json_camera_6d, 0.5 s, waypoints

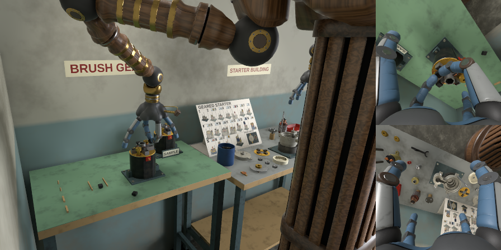R 692 -135 1500, -3 95 31, -99 2 -16, 195, tips 0 -110 179, 109 0 179, 0 109 179, -109 0 179. L -158 68 1138, -6 93 36, 53 34 -78, 11, tips 0 15 162, 122 0 174, 0 -16 162, -121 0 174. Base. Camera 1373, 3 -95 -31
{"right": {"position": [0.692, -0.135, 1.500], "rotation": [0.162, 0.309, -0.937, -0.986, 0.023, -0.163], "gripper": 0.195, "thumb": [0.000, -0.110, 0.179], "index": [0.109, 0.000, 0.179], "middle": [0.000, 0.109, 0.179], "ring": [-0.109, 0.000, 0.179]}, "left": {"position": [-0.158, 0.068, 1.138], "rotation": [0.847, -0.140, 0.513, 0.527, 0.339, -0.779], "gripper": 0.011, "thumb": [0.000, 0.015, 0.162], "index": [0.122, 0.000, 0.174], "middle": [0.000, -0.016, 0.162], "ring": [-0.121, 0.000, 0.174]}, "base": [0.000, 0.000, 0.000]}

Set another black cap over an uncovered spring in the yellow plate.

{"right": {"position": [0.692, -0.135, 1.500], "rotation": [0.162, 0.303, -0.939, -0.986, 0.025, -0.162], "gripper": 0.195, "thumb": [0.000, -0.110, 0.179], "index": [0.109, 0.000, 0.179], "middle": [0.000, 0.109, 0.179], "ring": [-0.109, 0.000, 0.179]}, "left": {"position": [-0.156, 0.072, 1.139], "rotation": [0.846, -0.137, 0.516, 0.529, 0.342, -0.777], "gripper": 0.000, "thumb": [0.000, 0.012, 0.161], "index": [0.121, 0.000, 0.174], "middle": [0.000, -0.012, 0.160], "ring": [-0.122, 0.000, 0.174]}, "base": [0.000, 0.000, 0.000]}
